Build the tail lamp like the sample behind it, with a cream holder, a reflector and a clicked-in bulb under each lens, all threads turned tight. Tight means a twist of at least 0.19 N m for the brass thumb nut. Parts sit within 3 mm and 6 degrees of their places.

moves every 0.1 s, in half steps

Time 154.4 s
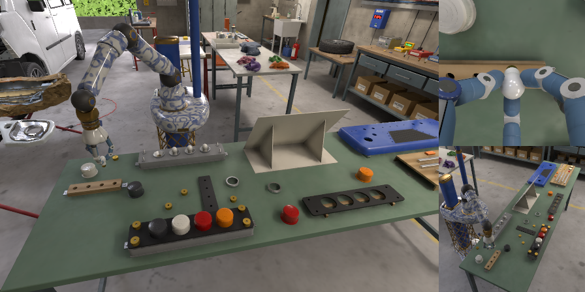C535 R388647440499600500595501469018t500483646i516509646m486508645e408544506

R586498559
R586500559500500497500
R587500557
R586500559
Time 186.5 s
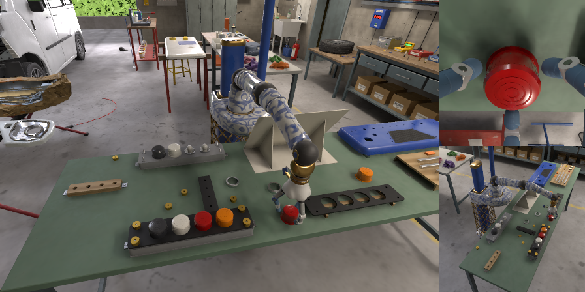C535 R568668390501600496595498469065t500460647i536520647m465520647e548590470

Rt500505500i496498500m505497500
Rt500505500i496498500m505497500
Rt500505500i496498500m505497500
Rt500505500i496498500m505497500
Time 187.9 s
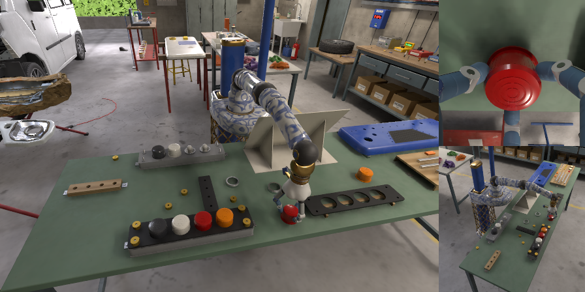C535 R568667390501600496595498469051t500467646i530518646m472516646e548589470

R496438504
R490420510
R476412521
R459418535
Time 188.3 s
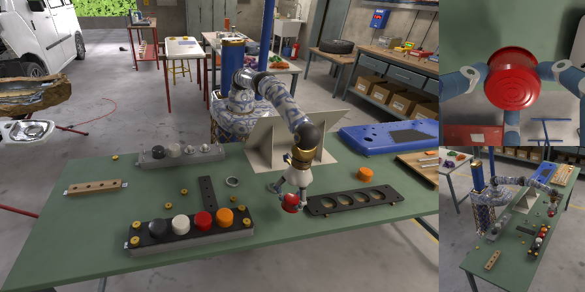C535 R566651392501600496595498469051t500467646i530518646m472516646e546576473

R440438550
R427460563
R422480569503502500500
R420492570i487491495
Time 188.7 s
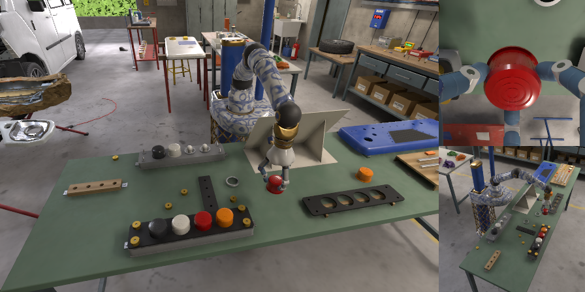C535 R552642405501600496595498468051t500467646i530518646m472516646e535554483

R420500570
R420500570
R420500570
R420500570
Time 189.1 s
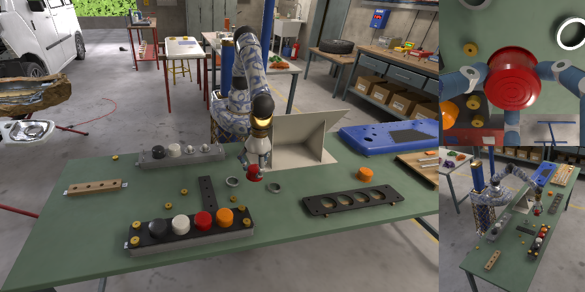C535 R535642419501600496595498468051t500466646i530517646m472516646e526541494

R419500572
R420500570
R420500570
R419498569
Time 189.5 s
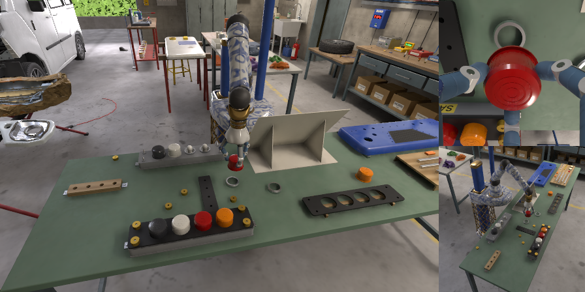C535 R518642435501600496595498468051t500466646i530517646m472516646e520534505

R419498569
R420500570
R420500570
R420500570
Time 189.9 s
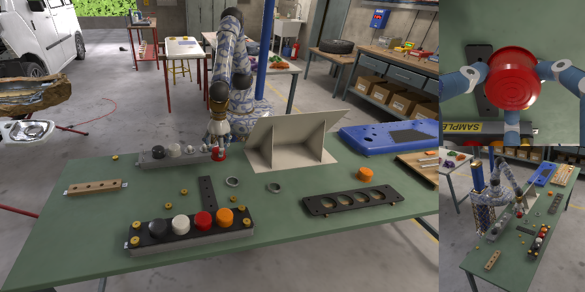C535 R501642449501600496595498468051t500466646i530517646m472516646e514529515

R422500569
R422498569
R420498570
R420500570
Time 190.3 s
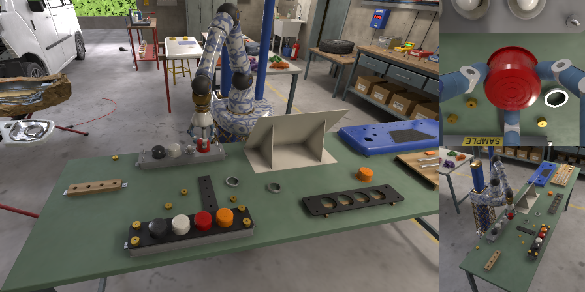C535 R484642464501600496595498468051t500466646i530517646m472516646e510526523

R425500566
R433502560
R454510542
R476520521
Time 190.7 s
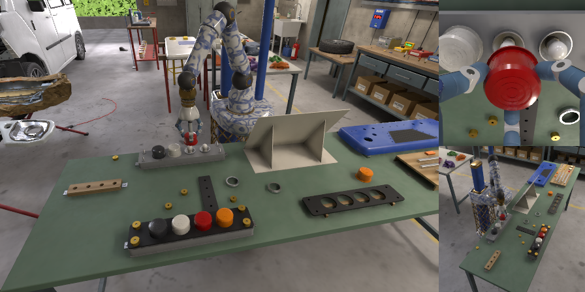C535 R471643477501600496595498468051t500466646i530517646m472516646e506526528

R490516507
hold
hold
hold
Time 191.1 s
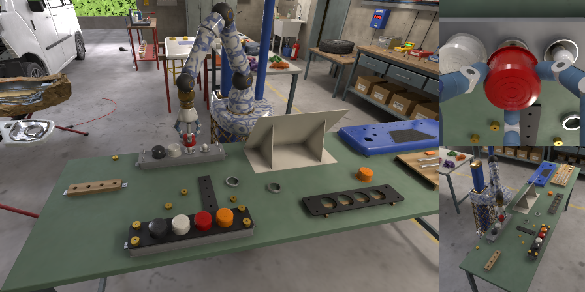C535 R470645478501600496595498468051t500466646i530517646m472516646e505526527

R500514500
R499530501
R497540500
R499540499
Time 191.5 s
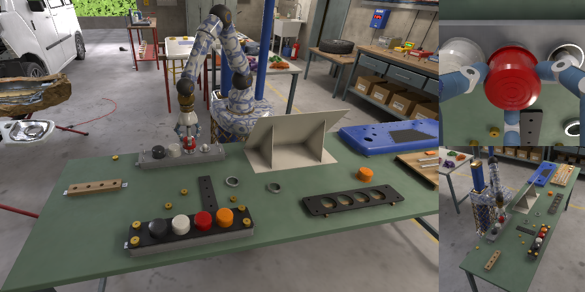C535 R469650478501600496595498468051t500466646i530517646m472516646e502528525

R500532500
R500524500
R500518500
R501514499
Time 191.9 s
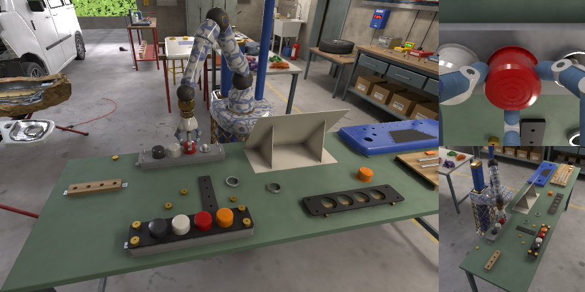C535 R469656478501600496595498468051t500466646i530517646m472516646e500531522

R500508500
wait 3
Rt500508498i490494497m510494497
Rt500503499i497498499m503498499
Rt500499500i501500500m499500500
Rt500499500i501501500m499501500
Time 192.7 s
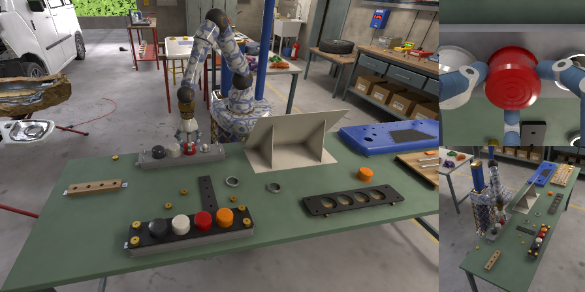C535 R469657478501600496595498468054t500465646i532518646m471517647e499531521

Rt500498500i501501500m499501500
Rt500498500i502501500m498501500
Rt500495500i504502500m494503500
Ri504502500
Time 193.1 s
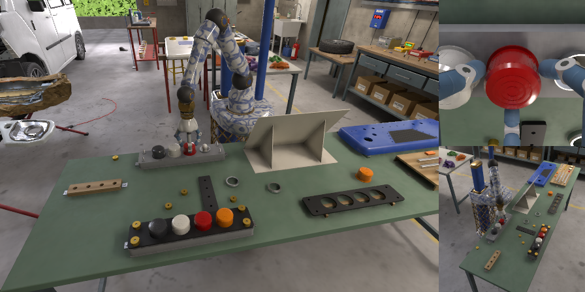C535 R469657478501600496595498468061t500461646i534519646m467519647e499531521

Ri502501500
hold
hold
hold
R501484501
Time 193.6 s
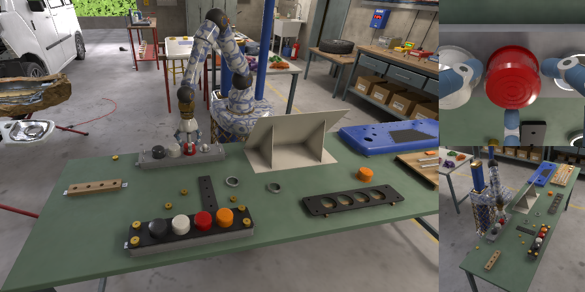C535 R469657478501600496595498468065t500459646i536520646m465520647e499531521

R503464500
R504436496
R509416489
R523408478
